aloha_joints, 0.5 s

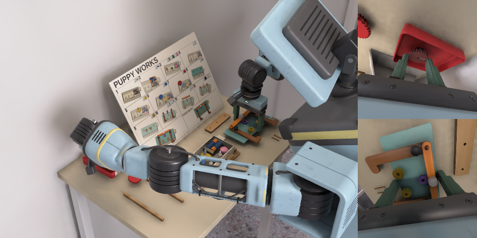R joints 120 36 -96 110 87 -84 -16, 471 -137 32, -1 -1 -100, 100 1 -1, 85. L joints 119 29 -105 34 -49 70 -75, 716 294 36, 15 -47 -87, 95 32 -1, 38. Torso joints 352. Base. Camera -161 980 1068, 50 -59 -63, -77 -64 -1
[2.077, 0.500, -1.830, 0.593, -0.852, 1.227, -1.302, 0.35, 2.093, 0.622, -1.681, 1.916, 1.520, -1.470, -0.281, 0.78, 0.352, 0.000, 0.000, 0.000]

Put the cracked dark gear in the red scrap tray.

[2.070, 0.502, -1.827, 0.593, -0.852, 1.221, -1.306, 0.27, 2.094, 0.621, -1.681, 1.914, 1.522, -1.471, -0.282, 0.69, 0.352, 0.000, 0.000, 0.000]
